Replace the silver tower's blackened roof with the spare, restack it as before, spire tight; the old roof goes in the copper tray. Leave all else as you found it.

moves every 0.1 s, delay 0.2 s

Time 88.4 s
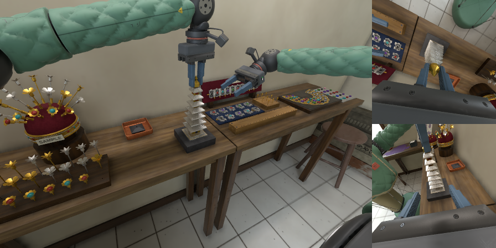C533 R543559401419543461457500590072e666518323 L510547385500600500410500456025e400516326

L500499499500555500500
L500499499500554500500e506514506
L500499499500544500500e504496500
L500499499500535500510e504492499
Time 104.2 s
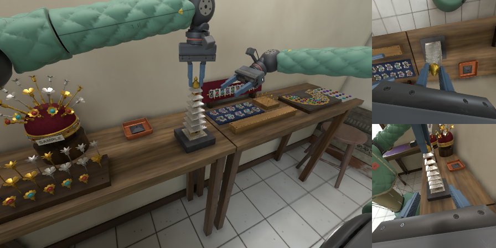C533 R543559401419543461457500590072e666518323 L510548385500600500401500513025e400515326

L500499499500535500510
L500499499500520499500
hold
hold
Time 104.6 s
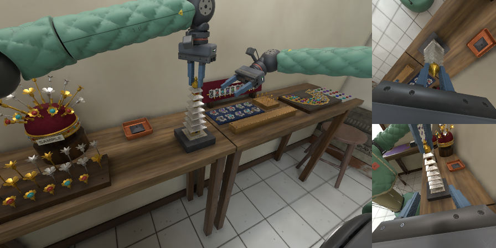C533 R543559401419543461457500590072e666518323 L510548385500600500420500560030e400519328

L500498498500496500500
L500498498500478500500
L499498498500458500500
L499498498500447500500
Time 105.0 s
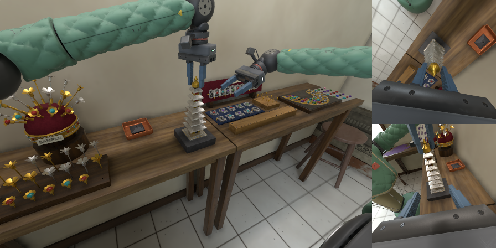C533 R543559401419543461457500590072e666518323 L510548385500600500414500551035e400518327

L499498498500445500500e505485497
L500498499500445500500
L499498498500444500500
L499498498500443500500
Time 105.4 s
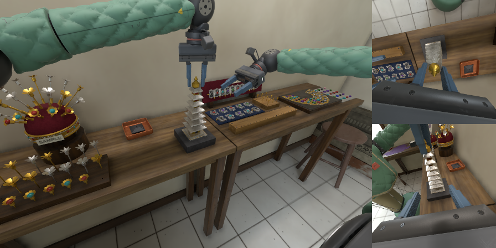C533 R543559401419543461457500590072e666518323 L510548385500600500401500488035e400514326

L499498498500444500500
L500498499500444500500e507483496
L500498499500444500500
L500498499500443500500
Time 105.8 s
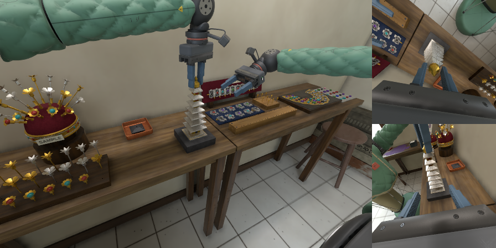C533 R543559401419543461457500590072e666518323 L510548385500600500447500415035e400505322

L499499498500445500500
L499498499501445500500e509482494
L499498499501445500500
L500498498500445500500
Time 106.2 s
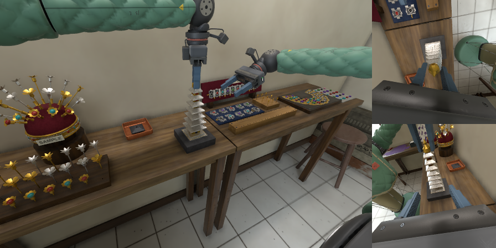C533 R543559401419543461457500590072e666519323 L510548385500600500524500403035e402496319

L500498498500444500500e513480493
L500498498500444500500
L499498498500445500500
L499499499500444500500
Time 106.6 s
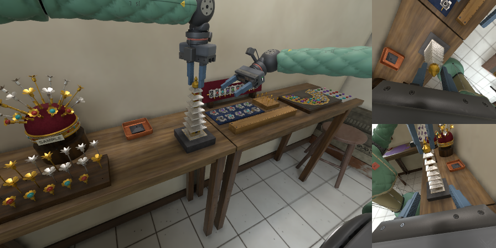C533 R543559401419543461457500590072e666518323 L510548385500600500580500441035e404488315

L499498499500444500500e518478491
L499498499501444500500
L500498498501445500500
L500498498500445500500
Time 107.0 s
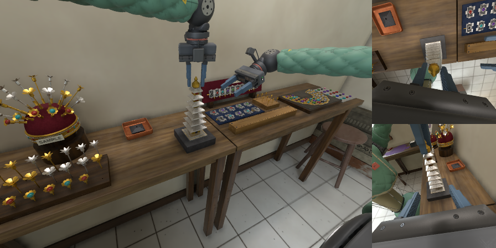C533 R543559401419543461457500590072e666518323 L510548385500600500597500526035e410475308

L500498499500445500500e525479490
L499498499500444500500
L499498498500445500500
L499498498500443500500
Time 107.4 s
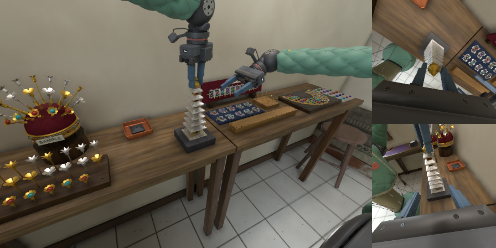C533 R543559401419543461457500590072e665518324 L510548385500600500559500581035e415467303

L500498498500446500500
L499498499500454500500
L499499499500465500500e526491494
L499498499500480500500
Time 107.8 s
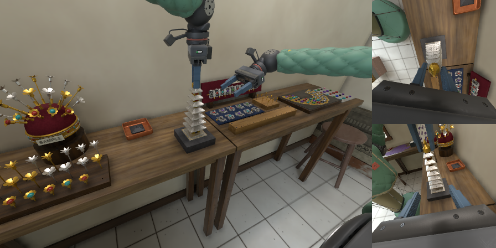C533 R543559401419543461457500590072e665518324 L510548385500600500479500598035e427455295

hold
hold
L499499499500500500465
hold
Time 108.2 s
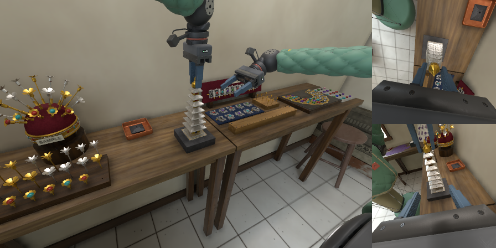C533 R542559401419543461457500590072e665518324 L510548385500600500462500592035e431453293

hold
hold
hold
hold
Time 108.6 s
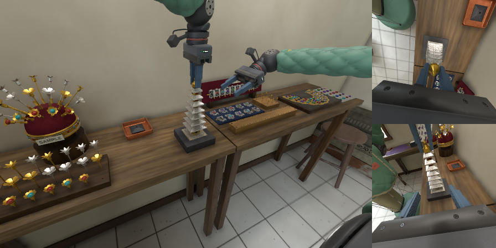C533 R543559401419543461457500590072e665518324 L510548385500600500461501592025e431453293

L499498499501522500500
L499498498501544500500
L499498498500555499500
L499498498500556499500
L499498499500557499500
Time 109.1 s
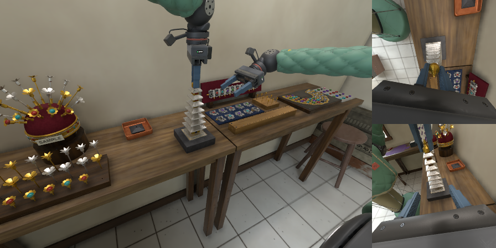C533 R542559401419543461457500590072e665518324 L510548385500600500509500600025e423459297

L500499499500557500500
L500499499500556500500e485532523
L500499499501555499500
L499499499500555499500
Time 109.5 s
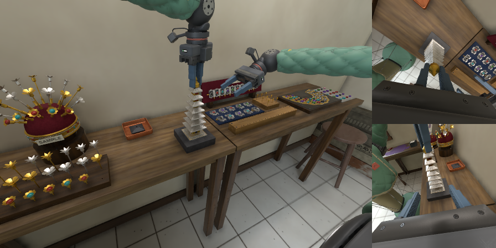C533 R543559401419543461457500590072e665518324 L510548385500600500578500563025e413470305

L499499499500556499500
L499499499500556499500e491531520
L500499499500556499500
L500499499500555499500
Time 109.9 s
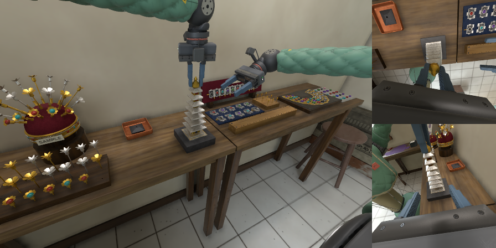C533 R543559401419543461457500590072e665518324 L510548385500600500599500489025e407481311

L500499499500555499500
L500499499500556499500
L500499499500557499500e498528514
L500499499500555499500
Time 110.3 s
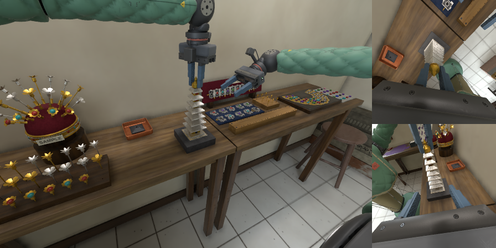C533 R543559401419543461457500590072e665518324 L510548385500600500562500421025e403492317

L500499499500555499500
L500499499500556500500
L500499498500557500500
L500499498500556500500e503523511
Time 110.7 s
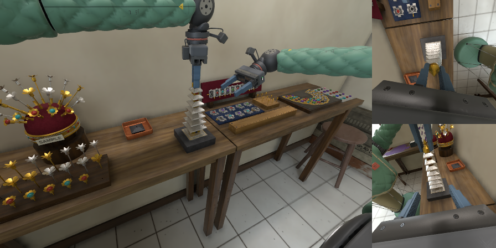C533 R543559401419543461457500590072e666518323 L510548385500600500489500401025e401501321

L500499498500556499500
L500499498500556499500
L500499498500555500500
L500499498500556500500e505520509
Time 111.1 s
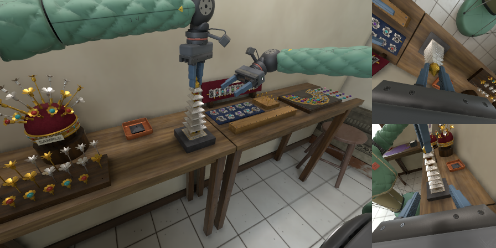C533 R543559401419543461457500590072e666518323 L510548385500600500421500439025e400509324

L500499498500557500500
L500499498500555500500
L500499498500554500500
L500499498500546500500
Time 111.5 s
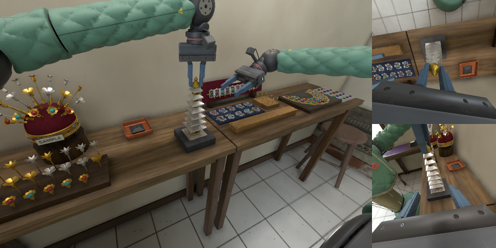C533 R543559401419543461457500590072e666518323 L510548385500600500400500504025e400514326

L499499498500536500510
L499499498500520500500
hold
L500498499500501500500
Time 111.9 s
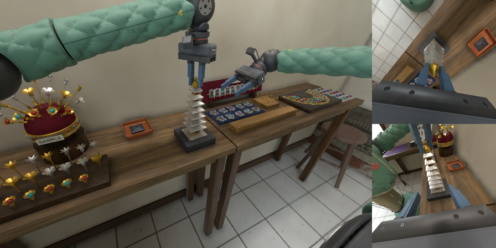C533 R543559400419543461457500590072e666518323 L510548385500600500420500560035e400520328

L500498499500497500500
L500498499500478500500e504495500
L500499498500458500500
L500498498500446500500
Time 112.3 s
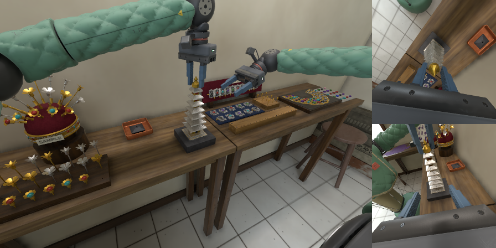C533 R543559401419543461457500590072e666518323 L510548385500600500415500552035e400519327

L499498498500445500500
L499498499500445500500e504487497
L499498499500445499500
L499498499500444500500
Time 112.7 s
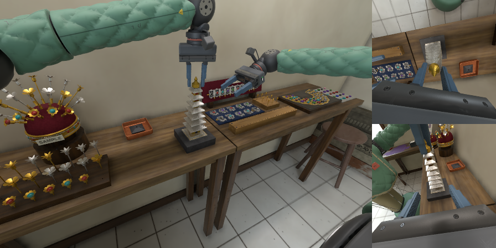C533 R543559401419543461457500590072e666519323 L510548385500600500401500487035e400514326

L499498498500443500500
L500499498501444500500e506485496
L500498498501445500500
L499498499500445500500e508482495
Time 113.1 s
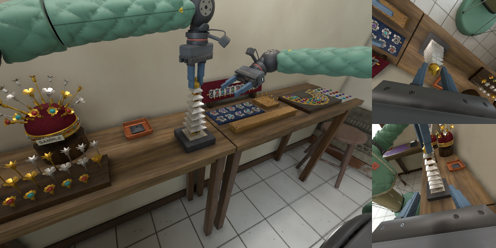C533 R543559401419543461457500590072e666519323 L510548385500600500448500414035e400506323

L499498499500444499500
L500498499500445500500
L500499498500445500500
L500498498500443500500e512479493
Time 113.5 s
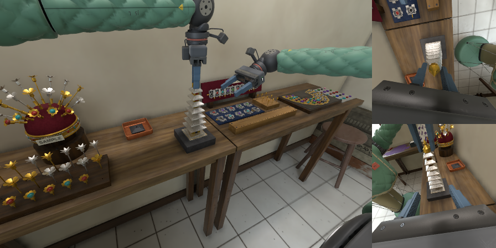C533 R543559401419543461457500590072e666519323 L510548385500600500523500403035e401497319

L499498498501444500500
L499498498500445500500
L500498498500445500500
L499498499500444500500
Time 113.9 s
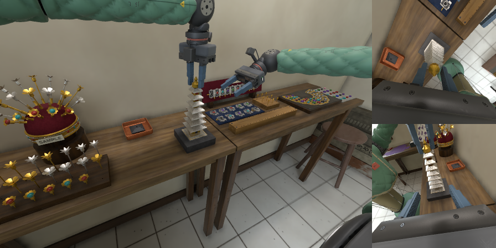C533 R543559401419543461457500590072e666519323 L510548385500600500586500449035e404487314

L499498499500444500500e518478491
L499498499500445500500
L500497499501444500500
L500498498500444500500
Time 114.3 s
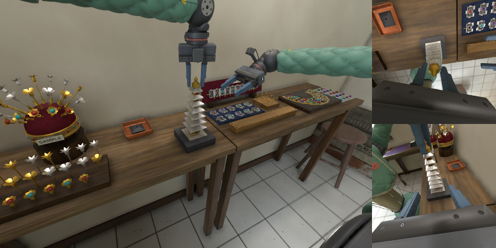C533 R543559401419543461457500590072e666518323 L510548385500600500597500524035e409476309

L499498498500444500500
L499499499500444500500
L499498499500444500500e529477488
L500498498500444500500
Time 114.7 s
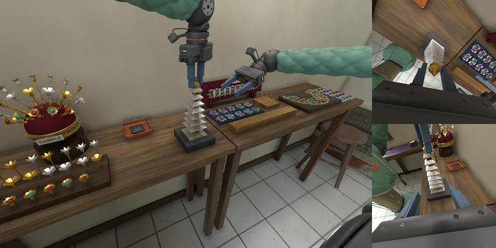C533 R543559401419543461457500590072e665518324 L510548385500600500550500586035e416466303

L500498498500447500500
L499499499500455500500
L499498499500464500500
L499498499500480500500
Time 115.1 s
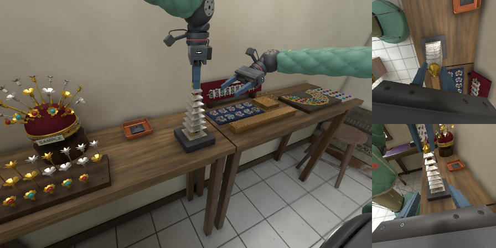C533 R543559401419543461457500590072e665518324 L510548385500600500485500599035e424458297

hold
hold
L499499498500501500465
hold
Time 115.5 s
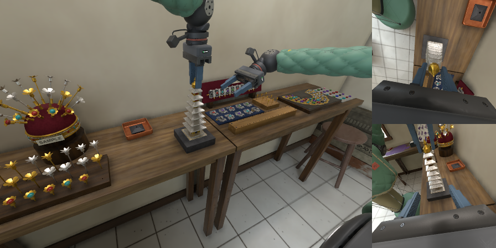C533 R542559401419543461457500590072e665518324 L510548385500600500461500592035e429454293

hold
hold
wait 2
L500498499500522500500
L500498499500544500500
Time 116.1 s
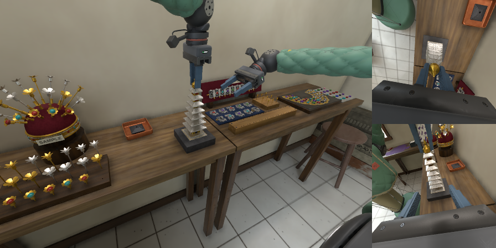C533 R543559401419543461457500590072e665518324 L510548385500600500462500592025e429454293

L500499499500555500500
L500499499500555499500
L500499498500555499500
L500499498500557499500
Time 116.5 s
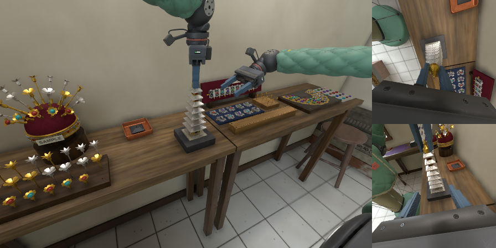C533 R543559401419543461457500590072e665518324 L510548385499600500519500598025e419463300

L500499498500557499500e485532522
L500499498500557499500
L500499498500556499500
L500499498500557499500
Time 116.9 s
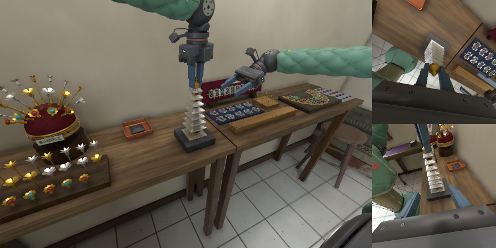C533 R543559401419543461457500590072e666518323 L510548385500600500583500556025e411473307

L500499498500556499500
L500499498500556499500
L500499498500556499500e495530517
L499499498500556499500
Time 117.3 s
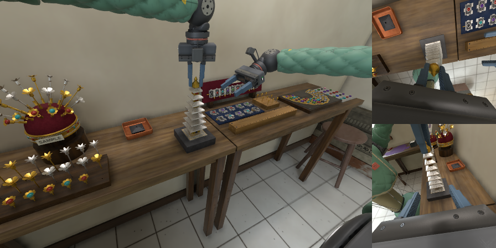C533 R543559401419543461457500590072e666518323 L510548385500600500599500490025e406482312

L499499498500556499500
L499499498500555500500
L499499498500556500500
L500499498500555500500e502525514
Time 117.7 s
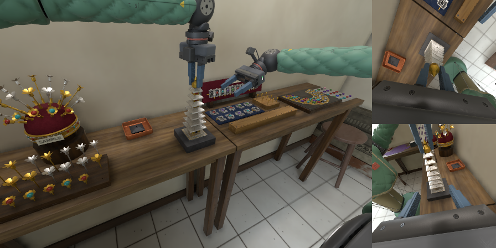C533 R543559401419543461457500590072e665518323 L510548385500600500562500422025e402492317

L499499498500557500500
L499499498500556500500
L499499499500556500500
L499499499500556500500
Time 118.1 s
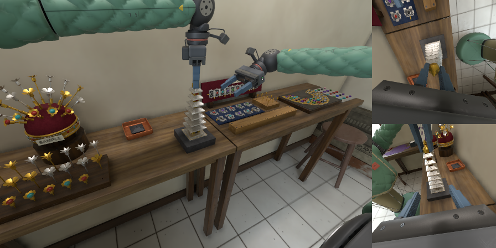C533 R543559401419543461457500590072e665519323 L510548385500600501479501402025e400504322

L499499499500555500500e505521510
L499499499500556500500
L499499499500556500500
L499499499500555500500
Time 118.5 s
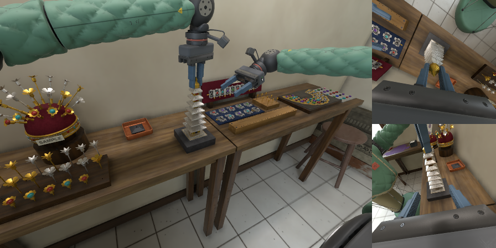C533 R543559401419543461457500590072e666518323 L510548385500600500415500447025e400511325

L500499499500557500500
L500499499500555500500
L500499499500547500500e507513506
L500499499500536500510
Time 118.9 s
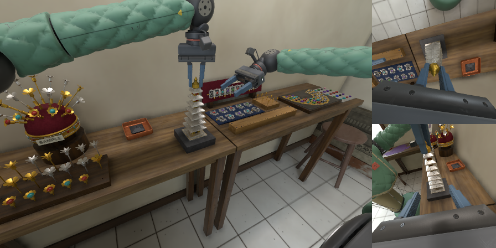C533 R543559401419543461457500590072e666518323 L510548385500600500402500522025e400519327

L500499499500521500500
hold
L499498498
L499498498500496500500
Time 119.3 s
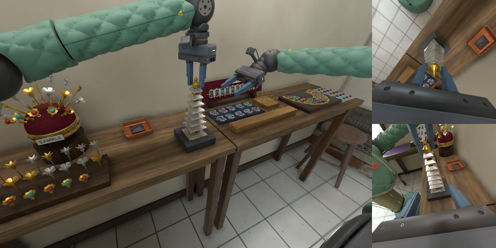C533 R543559401419543461457500590072e666518323 L510548385500600500421500561035e400520328

L499498498500478500500
L500498498500458500500
L500498498501446500500
L500498499500443500500
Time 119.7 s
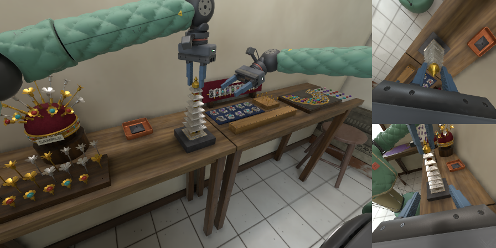C533 R543559401419543461457500590072e666518323 L510548385500600500410500545035e400518327

L499498499500443500500e504486497
L499498499500443500500
L499498498500445500500
L500499498500444500500
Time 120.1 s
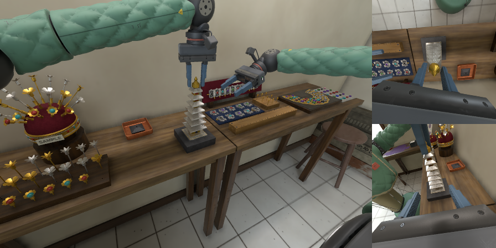C533 R543559401419543461457500590072e666518323 L510548385500600500406500466035e400511325

L499499499500443500500e506484496
L500498499501444500500
L499498498501444500500
L500498498500446500500
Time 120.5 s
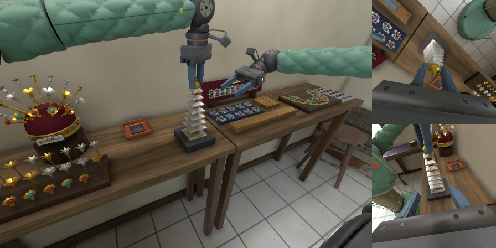C533 R543559401419543461457500590072e666519323 L510548385500600500458500409035e400504322

L499498499500454500500
L500498499500465500500
L499498498500480500500e506494499
L500498498500492499500
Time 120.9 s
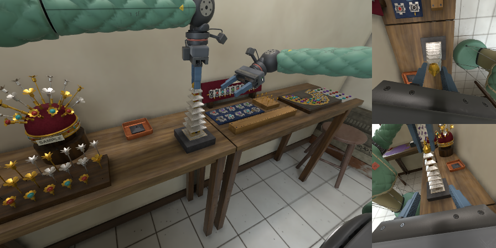C533 R543559401419543461457500590072e666519323 L510548385500600500521500402035e401499320

hold
L499499499501500500465
hold
hold
